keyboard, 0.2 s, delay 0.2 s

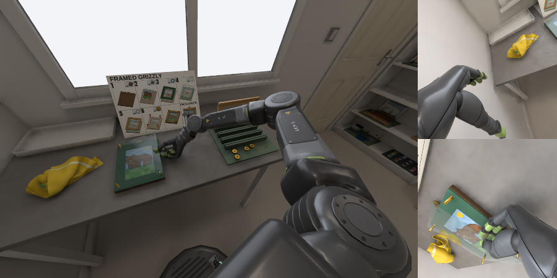R -199 485 394, -92 11 -36, 8 99 9, 0, tips 14 39 124, 25 51 125, 6 50 125, -10 43 56, -22 41 51. L -480 192 -115, 0 100 0, 59 0 -81, 96, tips 15 12 123, 21 -106 124, 4 -106 125, -13 -107 122, -28 -104 102. Base. Head -36 41. Camera 540, 4 71 71, 100 -6 0

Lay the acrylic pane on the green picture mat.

R> f2 i1 l3
